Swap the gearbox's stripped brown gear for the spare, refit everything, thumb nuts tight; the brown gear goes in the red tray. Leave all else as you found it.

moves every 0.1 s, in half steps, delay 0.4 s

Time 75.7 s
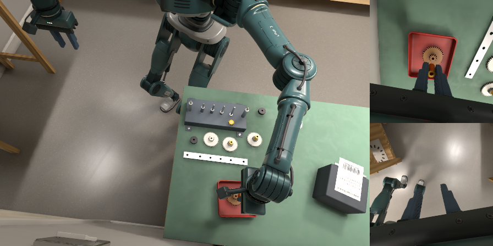C566 R405647388500600499401500514037e381602459 L547665267500600500512500599013e574610337

hold
hold
B500500503
L500500500 B500500512
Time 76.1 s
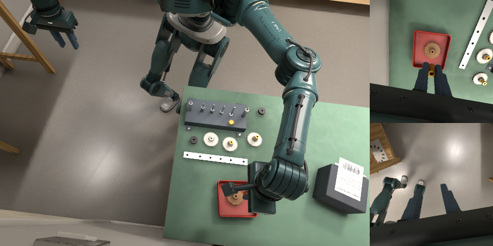C566 R405647388500600499401500514037e381603459 L547653267500600500512500599013e573605337

B500500526
B500500540
B500500551
B500500561
B500500569
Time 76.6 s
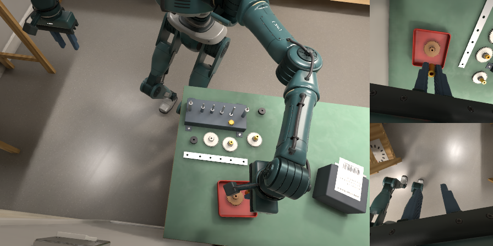C566 R406647387500600499401500513037e381603457 L550653268500600500511500599013e575605338

B500500574
B500500575
B500500576
B500501573
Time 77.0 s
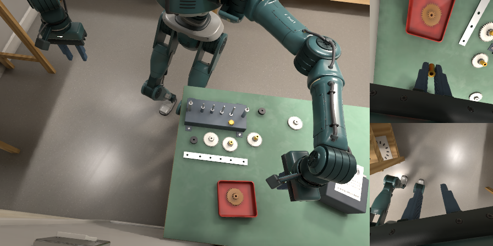C566 R417647373500600499400500498037e381603439 L576653276500600500496500600013e591605349

B500501568
B500500561
B500500551
B500500538
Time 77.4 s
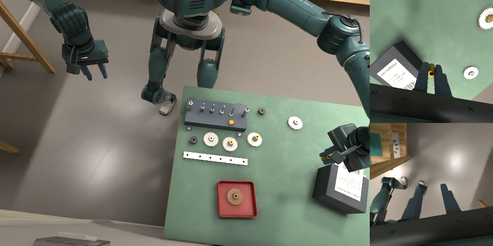C566 R437647355500600499403500476037e388603411 L614653295500600500474500597013e612605370

B500500525
B500500512
hold
hold
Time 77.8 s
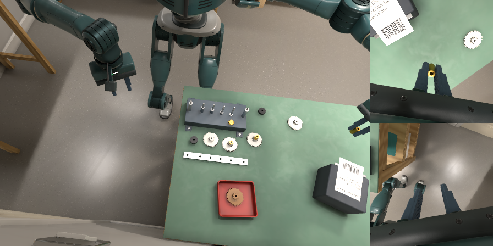C566 R457647343500600499409500459037e398603390 L641653317500600500457500590013e626605390

hold
hold
L487508505500504500500
L472518511500508500500
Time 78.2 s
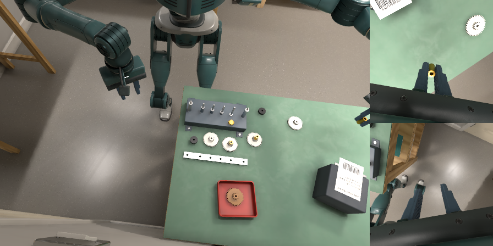C566 R462647341500600499411500455037e401603384 L648653323500600500453500588013e629605396

L453530520500512500500
L438538525500516500500
L425542530500520500500
L419544532500522502500
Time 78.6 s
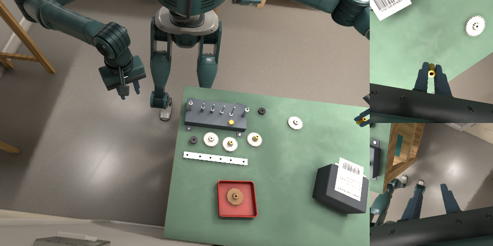C566 R462647341500600499411500455037e401603385 L647654324500600500454500589013e630605396

L418546534500522502500
L419546532500520502500
L425544530500520500500
L432540527500518500500e503504505
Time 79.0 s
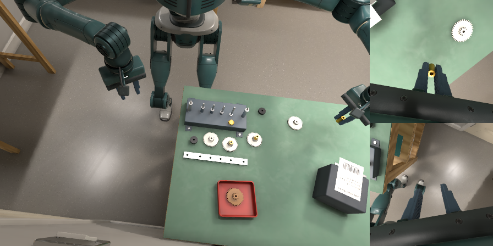C566 R462647341500600499411500455037e401603385 L634661329501600500464500593013e634609404

L447530521500514502500e502502501
L464520515500510502500
L483512506
hold
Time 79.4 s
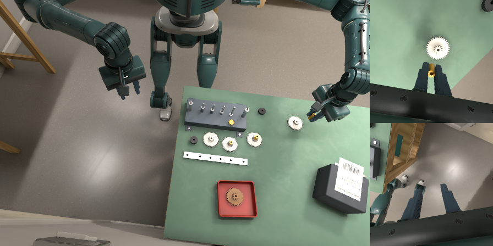C566 R462647341500600499411500455037e401603385 L617671336501600500479500598013e636611408

L500500500
hold
L502498500
L506500492
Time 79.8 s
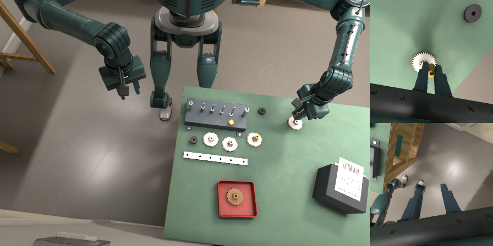C566 R462647341500600499411500455037e401603385 L609676339500600500487500599013e637612409

L513502487
L515508484
L513512487
L508514492
L503514497
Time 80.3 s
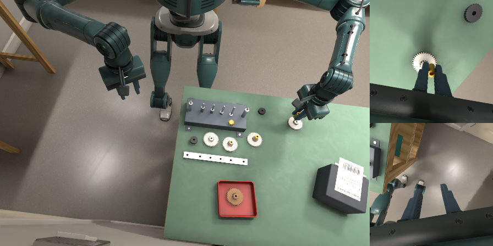C566 R462647341500600499411500455037e401603385 L610676339500600500486500599013e636612408

hold
L500504500500500500516
hold
hold
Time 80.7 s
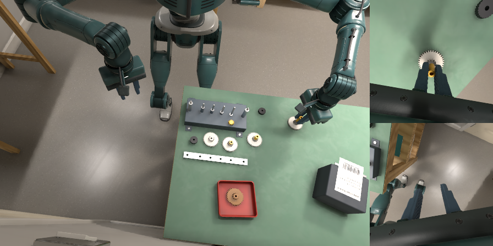C566 R462647341500600499411500455037e401603385 L613678336500600500486500599013e636613407

hold
hold
hold
L498510500
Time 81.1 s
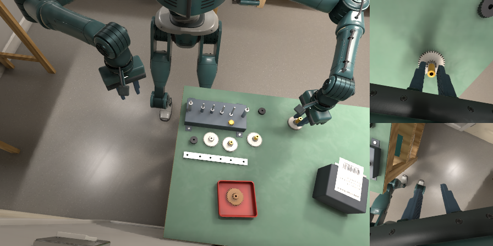C566 R462647341500600499411500455037e401603385 L613679336500600500486500599028e636613407

L498520500500500500481
L498518500
L500508500
hold
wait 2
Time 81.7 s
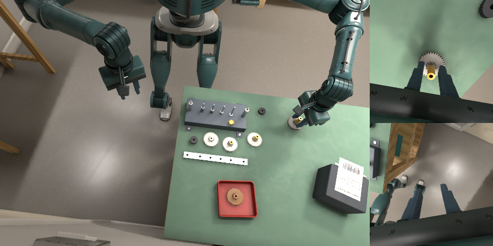C566 R462647341500600499411500455037e401603385 L612681336500600500487500599028e635614406

hold
L500496500
L498488500
L482474500500504500500
L461462501500506500500
L435450503500508498500
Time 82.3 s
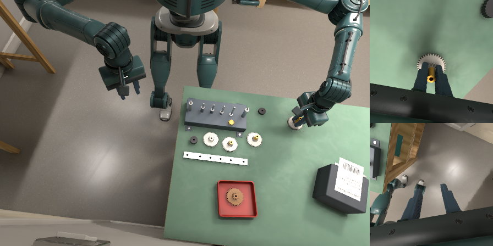C566 R462647341500600499411500455037e401603385 L612682336500600500487500599015e635614406

Re500500500 L415442504500510500500e488478474
L404440505500512500500
L401442505502512500500
L399448506502512500500
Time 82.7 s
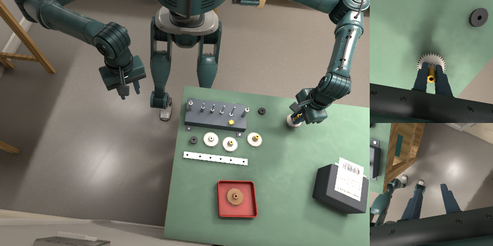C566 R462647341500600499411500455037e401603385 L607676336500600500489500599015e635613406

L397452506500512502500
L393460507500512502500e461478450
L392468505500512500500
L392482505500510500500
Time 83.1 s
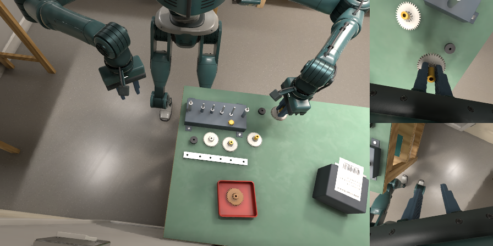C566 R462647341500600499411500455037e401603385 L586664337501600500498500600015e632609399

L397494506500510502500
L421506505500508502500
L449512502500506500500
L476510502
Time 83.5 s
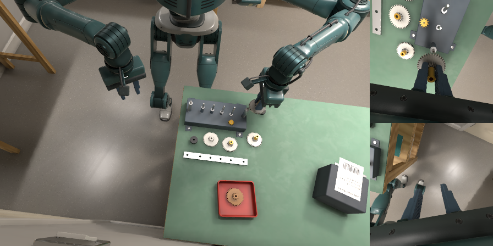C566 R462647341500600499411500455037e401603385 L564656339501600500507500600015e623605388

L492504500
hold
hold
L500506500
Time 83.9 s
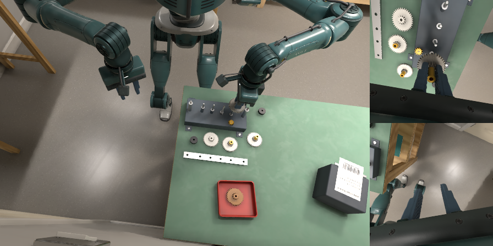C566 R462647341500600499411500455037e401603385 L549657340501600500512500599015e613604379

L502512500
L502518500
L500518500
L500512500e502498501
hold
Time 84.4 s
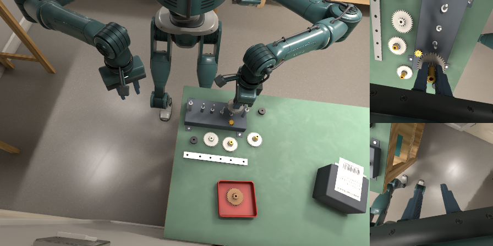C566 R462647341500600499411500455037e401603385 L549658340501600500512500599015e613605378

L500500500
hold
L500502500
L500518500
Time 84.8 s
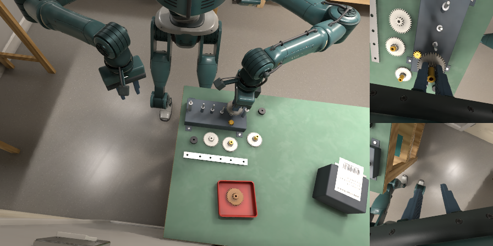C566 R462647341500600499411500455037e401603385 L549661340501600500512500599015e613606378

L500538500
L500548500
L500548500
L500534498
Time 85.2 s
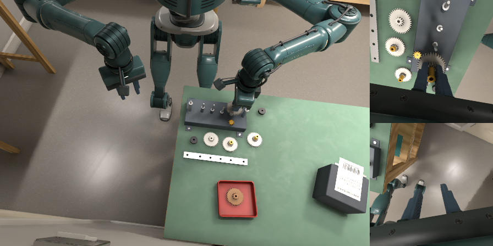C566 R462647341500600499411500455037e401603385 L549662340500600500512500599015e613606378

L500518498
L500506500
L500504500500500500515
hold
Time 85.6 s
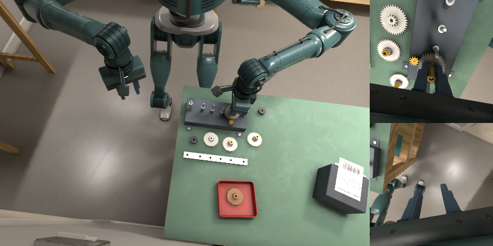C566 R462647341500600499411500455037e401603385 L549671340501600500512500599015e613610378

hold
hold
hold
hold
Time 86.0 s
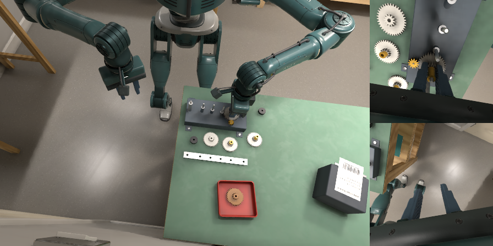C566 R462647341500600499411500455037e401603385 L549673340501600500512500599021e613611378

L500484500
L500466500
L500448500
L503442497
L520448481e506470507
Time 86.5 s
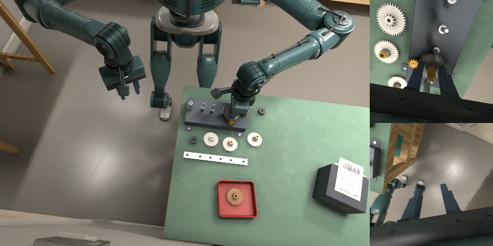C566 R462647341500600499411500455037e401603385 L549673340501600500512499599030e613611378

L540460462e508480508
L560488442e513496511
L573518429
L571546429
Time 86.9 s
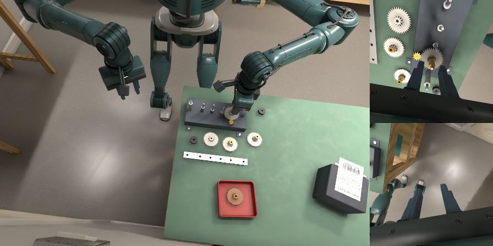C566 R462647341500600499411500455037e401603385 L549662339500600500512500599030e613607378

L560564440
L542564459
L527552475
L512528489
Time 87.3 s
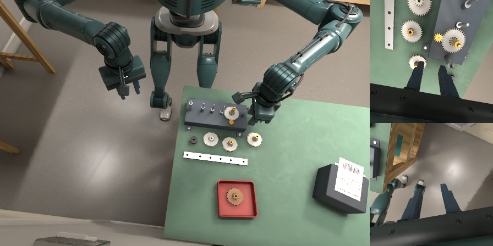C566 R462647341500600499411500455037e401603385 L562661326500600501512499599030e615606380

L503510497498500500500
hold
hold
L498516500
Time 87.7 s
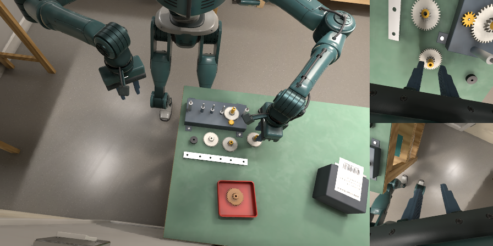C566 R462647341500600499411500455037e401603385 L570673318500600501512499599030e614611379

L500534500
L500542500
L500536500500500500480
L500522498
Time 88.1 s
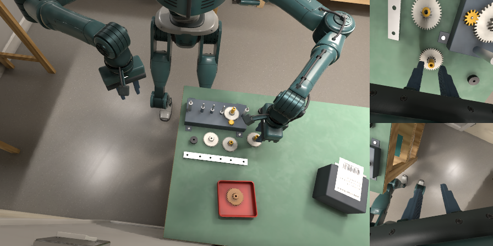C566 R462647341500600499411500455037e401603385 L571674318500600500512500599030e614612379

L500512500
hold
hold
hold
